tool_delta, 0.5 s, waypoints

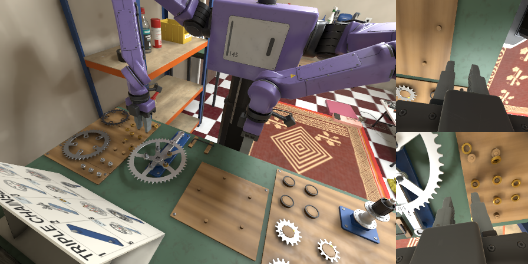R -176 469 556, 0 100 -1, -91 0 43, 29. L 193 419 425, 0 100 0, 42 0 91, 24. Base. Camera 546, 5 65 75, 100 -8 0

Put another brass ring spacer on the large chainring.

R456569534499499500500 L500500500500500500500 B500500500
